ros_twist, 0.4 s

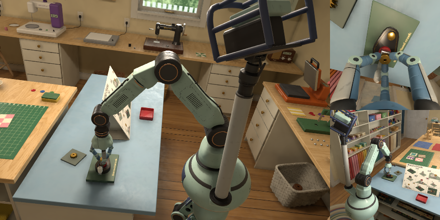R 475 142 85, -1 0 -100, -100 -9 1, 22, tips 0 -19 146, 16 10 146, -16 9 146. Base. Camera 76 924 958, 15 -82 -55, -96 -25 12

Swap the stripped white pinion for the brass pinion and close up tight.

twist: {linear: {x: 0.000, y: 0.005, z: 0.042}, angular: {x: 0.00, y: 0.00, z: 0.00}}
gripper: {position: 0.007}
thumb: {thumb_x: 0.000, thumb_y: 0.000, thumb_z: 0.000}
index: {index_x: 0.000, index_y: 0.000, index_z: 0.000}
middle: {middle_x: 0.000, middle_y: 0.003, middle_z: 0.002}
cmd_vel: {linear: {x: 0.000, y: 0.000}, angular: {z: 0.000}}
